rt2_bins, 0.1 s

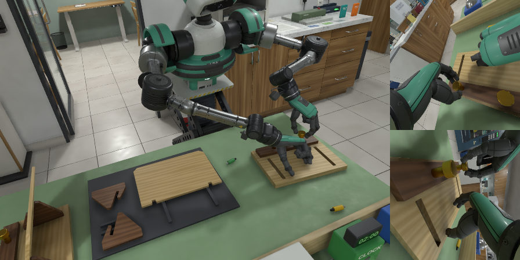R 619 57 35, 56 15 -81, -17 98 6, 67, tips 13 7 124, 23 89 125, 7 89 125, -10 41 65, -21 39 59. L 514 159 76, 1 -1 -100, -87 -49 0, 26, tips 15 -27 124, 24 -68 125, 6 -67 125, -10 -40 66, -21 -39 59. Base. Camera 1116 -506 665, -77 31 -55, 42 90 -8

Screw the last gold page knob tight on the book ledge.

0 128 128 128 128 128 128 75 128 128 128 128 128 128 128 128 128 128 128 128 128 128 128 128 128 128 128 128 144 205 128 128 128 128 128 128 128 129 128 128 128 128 128 128 128 128 128 128
